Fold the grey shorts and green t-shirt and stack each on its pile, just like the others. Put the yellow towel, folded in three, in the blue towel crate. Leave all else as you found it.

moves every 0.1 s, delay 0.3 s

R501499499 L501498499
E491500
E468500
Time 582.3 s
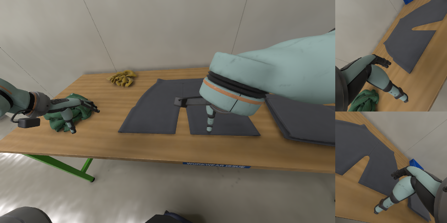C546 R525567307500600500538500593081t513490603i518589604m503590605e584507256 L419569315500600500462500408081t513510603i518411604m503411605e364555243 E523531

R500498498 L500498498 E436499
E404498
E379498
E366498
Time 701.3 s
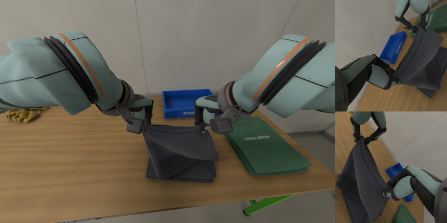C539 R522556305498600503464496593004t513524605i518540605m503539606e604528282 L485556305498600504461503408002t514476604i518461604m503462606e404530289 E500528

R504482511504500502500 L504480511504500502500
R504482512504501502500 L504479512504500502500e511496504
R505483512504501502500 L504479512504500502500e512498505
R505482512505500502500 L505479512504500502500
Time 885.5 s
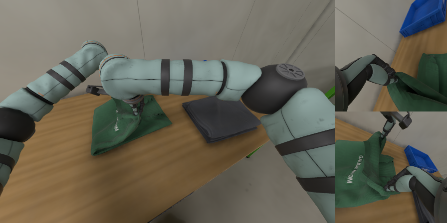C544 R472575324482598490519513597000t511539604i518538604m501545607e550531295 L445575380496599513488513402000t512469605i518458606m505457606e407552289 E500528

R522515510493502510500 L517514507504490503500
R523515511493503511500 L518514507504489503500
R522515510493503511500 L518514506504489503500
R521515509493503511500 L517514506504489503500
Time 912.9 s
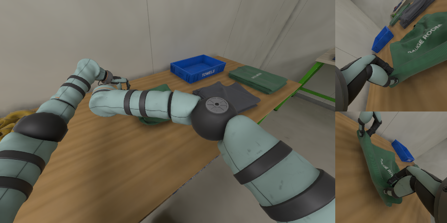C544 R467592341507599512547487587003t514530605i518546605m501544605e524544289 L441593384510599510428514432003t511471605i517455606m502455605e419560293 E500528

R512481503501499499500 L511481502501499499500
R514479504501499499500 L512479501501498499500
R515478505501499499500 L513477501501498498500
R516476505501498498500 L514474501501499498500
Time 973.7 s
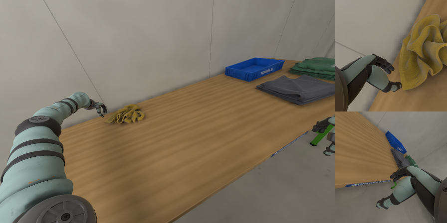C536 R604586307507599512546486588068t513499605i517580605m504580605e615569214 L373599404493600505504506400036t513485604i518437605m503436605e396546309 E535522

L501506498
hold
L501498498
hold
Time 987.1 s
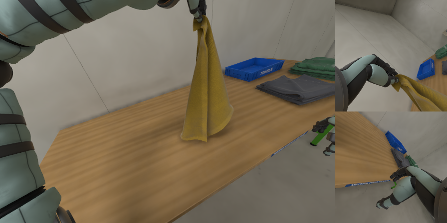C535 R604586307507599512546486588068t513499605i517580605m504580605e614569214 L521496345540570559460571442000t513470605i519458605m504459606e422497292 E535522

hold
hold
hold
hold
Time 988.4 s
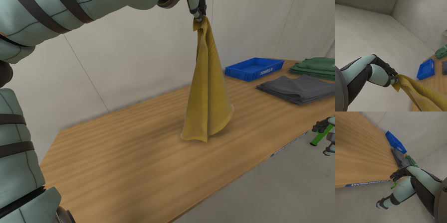C535 R604586307507599512546486588068t513499605i517580605m504580605e614569214 L521496345540570559460571442000t513470605i519458605m504459606e422497292 E535522

hold
hold
hold
hold
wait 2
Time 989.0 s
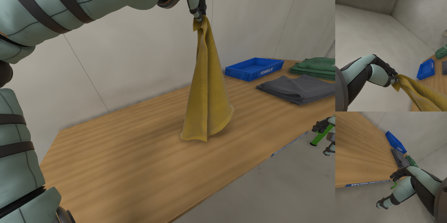C535 R604586307507599512546486588068t513499605i517580605m504580605e614569214 L521496345540570559460571442000t513470605i519458605m504459606e422497292 E535522

hold
hold
hold
hold
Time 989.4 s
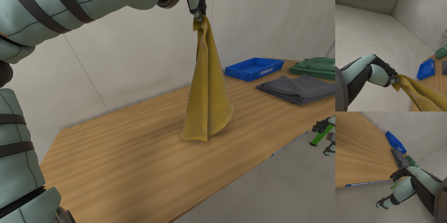C535 R604586307507599512546486588068t513499605i517580605m504580605e614569214 L521496345540570559460571442000t513470605i519458605m504459606e422497292 E535522

R499493499e498497500 L498494497e501496499
R499485498501500499500e496489499 L497486496e501487496
R499478497e494480497 L497478496501500499500e501478493
R498473497e493475498 L497473495e502473491
R498472498e492475499 L498472497e504472491
R499475499e492477499 L499475499e504474493
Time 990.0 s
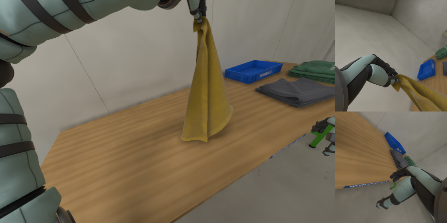C535 R605585308507599513546485587068t513499605i517580605m504580605e615570215 L522496346540570559460571442000t513470605i519458605m504459606e423499293 E535522

R500479500e492478499 L500479500e504477496
R500482500e493479498 L500481500e503480499
R500482500e493480498 L500481500e503482502
R500480500e493480499 L500480500e503484504
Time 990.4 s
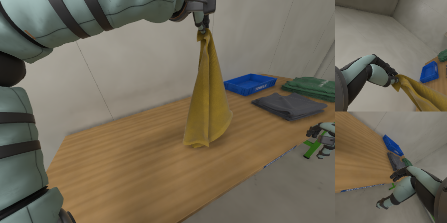C532 R609586313507599513547485587068t513499605i517580605m504580605e616571220 L527496351541570559460572443000t513470605i519458605m504459606e428499296 E535522

R499481499e493480499 L500481500e503485504
R499482499e493480499 L500481500e503487506
R500483500e493481499 L500482500e503488507
R500487500500500500500e493483499 L500488501500500500500e503489507
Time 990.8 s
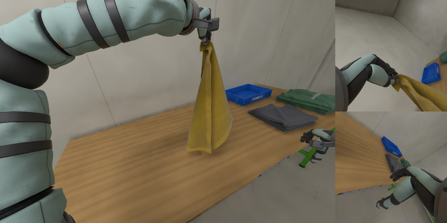C530 R613589318508599513547485587068t513499605i517580605m504580605e617572223 L531499357541570559460572443000t513470605i519458605m504459606e432502301 E535522

R500494500500500501500e495490500 L501495501e503494506
R500500499 L501499501e503499504
Le503502502
L500497499500500500500
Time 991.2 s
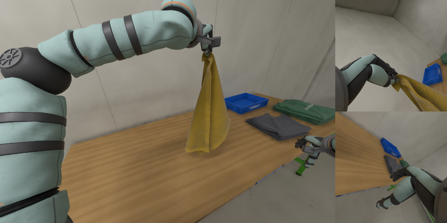C528 R617593323507599513547486587068t513499605i517580605m504580605e617573226 L535504362541570559460571443000t513470605i519458605m504459606e436506308 E535522

hold
L498496497500500500500
hold
B501499501
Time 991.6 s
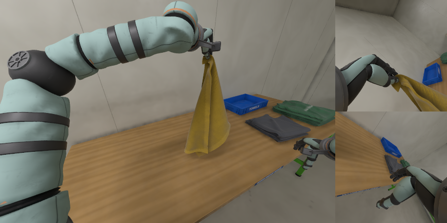C528 R617595323506599512548486587068t513499605i517580605m504580605e616573226 L535505363541570558460571442000t513470605i519458605m504459606e436506309 E535522

B503495506
B506488513
B509481520
B513475527
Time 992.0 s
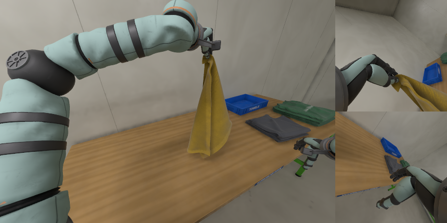C528 R617594323507599513548486587068t513499605i517580605m504580605e617573226 L535504363541570558460571442000t513470605i519458605m504459606e437506310 E535522

L504498496 B516469533
B519463539
R500498499 B523458545
B526454550
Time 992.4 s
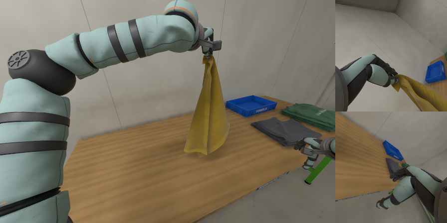C528 R618594323507599512548486587068t513499605i517580605m504580605e616573225 L536504363541570558460571442000t513470605i519458605m504459606e437506310 E535522

B528450555
B529447558
B531444561
B533442564
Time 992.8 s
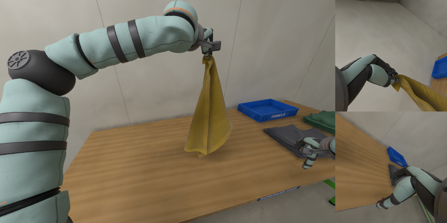C528 R617594323507599512548486587068t513499605i517580605m504580605e614573224 L536504363541570558460571442000t513470605i519458605m504458606e436506311 E535522

B534440566
B534439566
B535439566
B534441566
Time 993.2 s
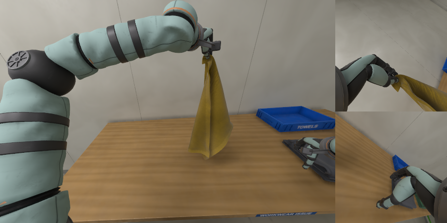C528 R617594323507599513548486587068t513499605i517580605m504580605e613573224 L535504363541570558460571443000t513470605i519458605m504458606e435507312 E535522

B533442565
B532443562
B531446559
B528450555
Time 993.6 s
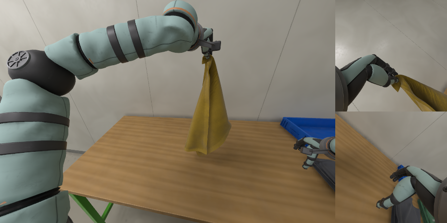C528 R617595323506599513548486587068t513499605i517580605m504580605e613573224 L535504363540570558460571442000t512470605i519458605m504458606e434506312 E535522

B525453551
B523457546
B521463540
B517468535
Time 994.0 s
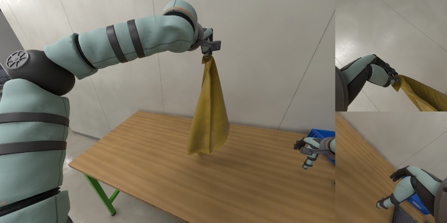C528 R617595323506599512548486587068t513499605i517580605m504580605e613573225 L535504363540570558459571442000t512470605i519459605m504458606e434506311 E535522

B514474529
B511480522
B507486514
B503492507
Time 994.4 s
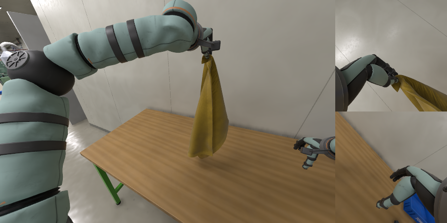C528 R616595323506599512548486587068t513499605i517580605m504580605e616573226 L535504362540570558460571442000t512470605i519459605m504458606e435506309 E535522

hold
hold
hold
hold
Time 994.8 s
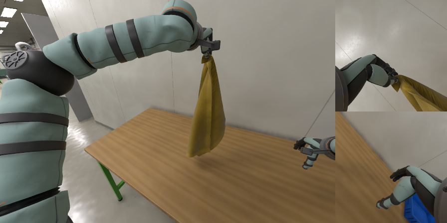C528 R616594323506599513548486587068t513499605i517580605m504580605e616573226 L535504362540570558460571442000t512470605i519459605m504458606e435506309 E535522

hold
hold
hold
hold
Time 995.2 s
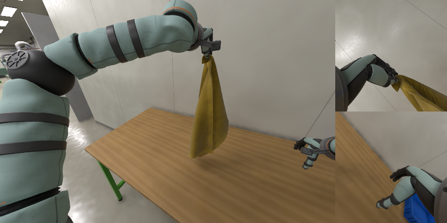C528 R617594323507599512548486587068t513499605i517580605m504580605e617573226 L535504363541570558460571442000t512470605i519459605m504458606e436506309 E535522

hold
hold
hold
hold
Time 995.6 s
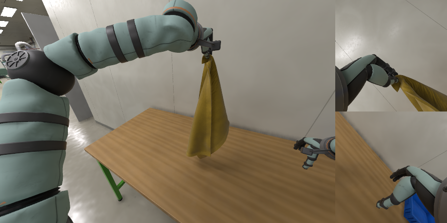C528 R617594323507599513548486587068t513499605i517580605m504580605e617573226 L535504362541570558460571442000t512470605i519459605m504458606e436506309 E535522

E494499
E471496
E439493
E410490
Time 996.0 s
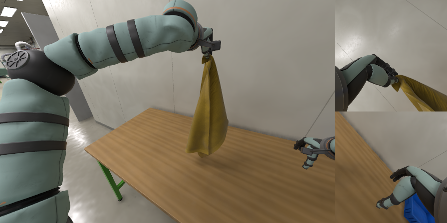C528 R617594323507599512547486587068t513499605i517580605m504580605e617573226 L535504363540570558460571442000t512470605i519459605m504458606e436506309 E535522

E395488
E399488
E422491
hold
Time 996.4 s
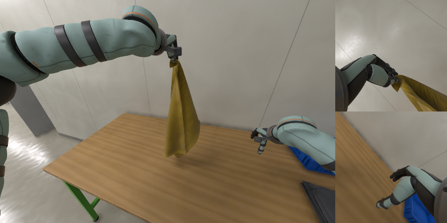C527 R587595351503599514522486596068t513499605i517580605m504580605e613573258 L498505367523570567477571434000t512470605i519459605m504458606e416507289 E519520

hold
hold
hold
hold
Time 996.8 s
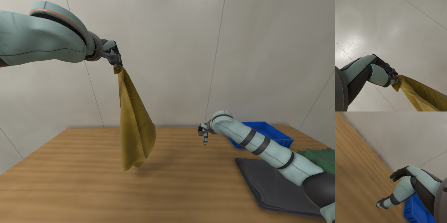C525 R544595372499599514491486599068t513499605i517580605m504580605e598574291 L454505359501570571499571430000t512470605i519459605m504458606e401507260 E501518

hold
hold
hold
hold
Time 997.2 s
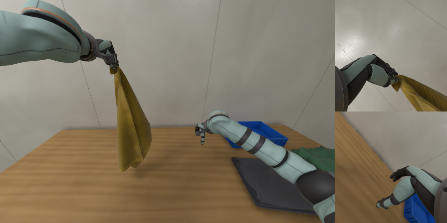C525 R542595372498599514490486598068t513499605i517580605m504580605e597574293 L452505359500570571500571430000t512470605i519459605m504458606e401507259 E500518

hold
hold
hold
hold
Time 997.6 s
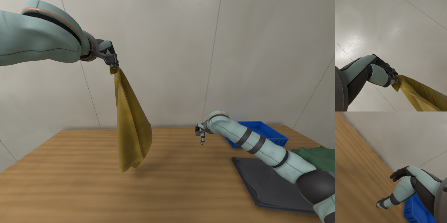C525 R542595372498599514490486598068t513499605i517580605m504580605e597574293 L452505359500570571500571430000t512470605i519459605m504458606e401507258 E500518

hold
hold
hold
hold
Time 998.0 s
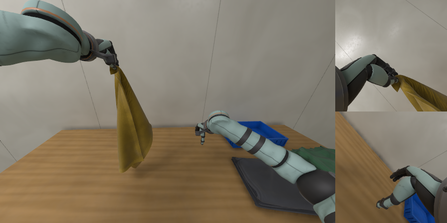C525 R542595372498599514490486598068t513499605i517580605m504580605e597574293 L452505359500570571500571430000t512470605i519459605m504458606e401507258 E500518

hold
hold
hold
hold
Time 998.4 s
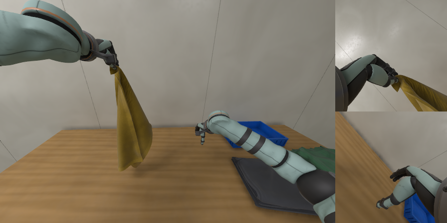C525 R542595372498599514490486598068t513499605i517580605m504580605e597574293 L452505359500570571500571430000t512470605i519459605m504458606e401507258 E500518

hold
hold
hold
hold
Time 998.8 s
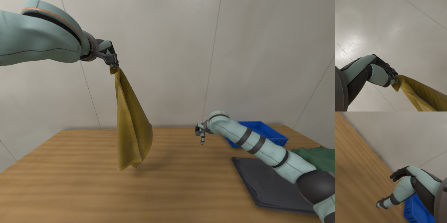C525 R542595372498599514490486598068t513499605i517580605m504580605e597574293 L452505359500570571500571430000t512470605i519459605m504458606e401507258 E500518

hold
hold
hold
hold
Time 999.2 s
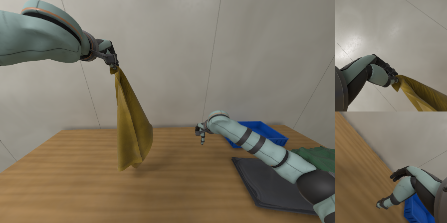C525 R542595372498599514490486598068t513499605i517580605m504580605e597574293 L452505359500570571500571430000t512470605i519459605m504458606e401507258 E500518

hold
hold
hold
hold
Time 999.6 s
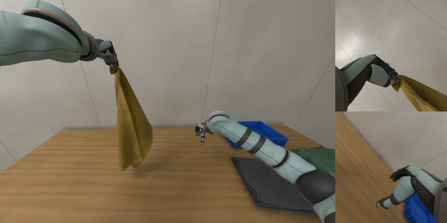C525 R542595372498599514490486598068t513499605i517580605m504580605e597574293 L452505359500570571500571430000t512470605i519459605m504458606e401507258 E500518

hold
hold
hold
hold
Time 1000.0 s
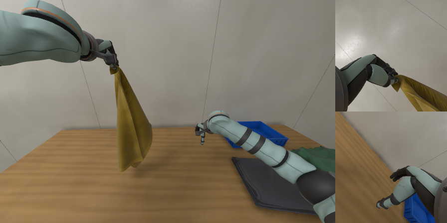C525 R542595372498599514490486598068t513499605i517580605m504580605e597574293 L452505359500570571500571430000t512470605i519459605m504458606e401507258 E500518

hold
hold
hold
hold
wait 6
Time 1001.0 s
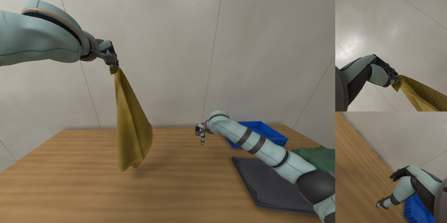C525 R542595372498599514490486598068t513499605i517580605m504580605e597574293 L452505359500570571500571430000t512470605i519459605m504458606e401507258 E500518

hold
hold
L495499493500502500500
L488500488500504500500
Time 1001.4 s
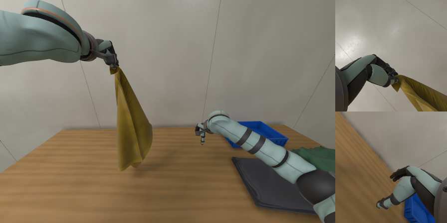C525 R542595372498599514490486598068t513499605i517580605m504580605e597574293 L452505359500570571500571430000t512470605i519459605m504458606e401507258 E500518

L482500483500506500500
L479501480499507500500
L477501478499508500500
L476501477499509500500
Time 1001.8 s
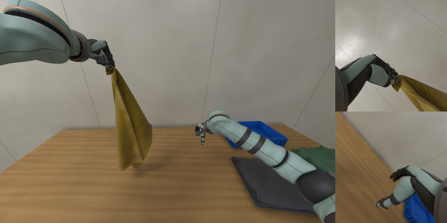C525 R542595372498599514490486598068t513499605i517580605m504580605e597574292 L450506356502570571497571430000t512470605i519459605m504458606e397509256 E500518

L475501476499509500500
L475501476499509500500
L475501477499509500500
L475501477499509500500
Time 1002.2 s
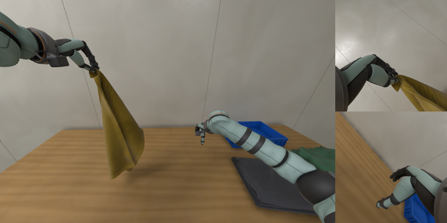C525 R542595373498599514490486598068t513499605i517580605m504580605e597574293 L439507346512571569487570430000t512470605i519459605m504458606e386515248 E500518

L475502476498509500500
L476501476498509501500
L478501478499508501500
L480501480499507500500
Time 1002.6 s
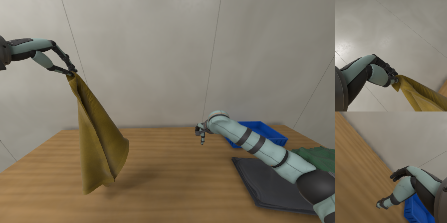C525 R542595373498599514490486598068t513499605i517580605m504580605e597574293 L428508336521572566478570432000t512470605i519458605m504458606e376525238 E500518

L484500484499507500500
L488500487499505501500
L494499492
L499498497500501500500
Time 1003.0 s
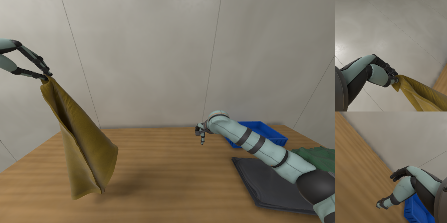C525 R542595373498599514490486598068t513499605i517580605m504580605e597574293 L418509327529573562470569434000t512470605i519458605m504458606e370533231 E500518

hold
hold
hold
hold
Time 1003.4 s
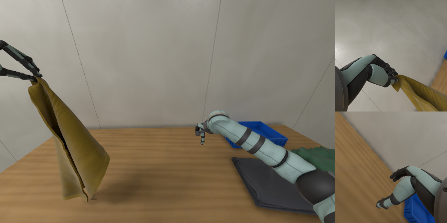C525 R542595373498599514490486598068t513499605i517580605m504580605e597574293 L415510325531573561467568435000t512470605i519458605m504458606e369536229 E500518

hold
L502499498
hold
hold
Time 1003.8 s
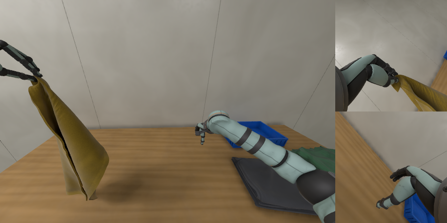C525 R542595373498599514490486598068t513499605i517580605m504580605e597574293 L415510325531573561467568435000t512470605i519458605m504458606e369536229 E500518

hold
hold
hold
hold
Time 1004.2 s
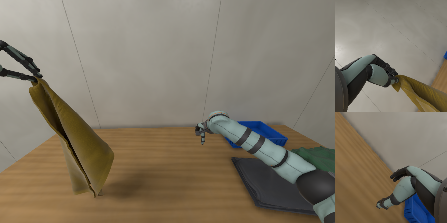C525 R542595373498599514490486598068t513499605i517580605m504580605e597574293 L415510325531573561467568435000t512470605i519458605m504458606e369536229 E500518

Le500501505
hold
Le499505507
Le498507509
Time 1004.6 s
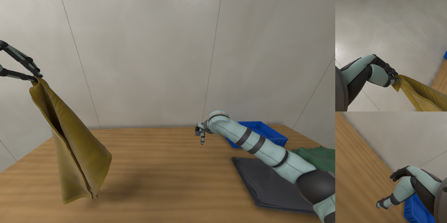C525 R542595373498599514490486598068t513499605i517580605m504580605e597574293 L415510325531573561467568435000t512470605i519458605m504458606e369536229 E500518

Le498507509
Le498508508
L501498498e498511512
Le498514516
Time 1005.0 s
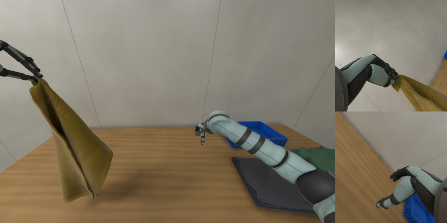C525 R542595373498599514490486598068t513499605i517580605m504580605e597574293 L415510325531573561467568435000t512470605i519458605m504458606e368539232 E500518

Le499516520
Le501519527
Le503524533
Le507525537
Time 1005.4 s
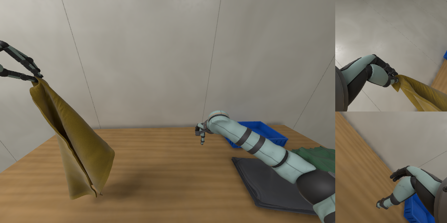C525 R542595373498599514490486598068t513499605i517580605m504580605e597574293 L415510325531573561467568435000t512470605i519458605m504458606e367544237 E500518

Le511524540
Le515522541
Le519519541
Le517513532
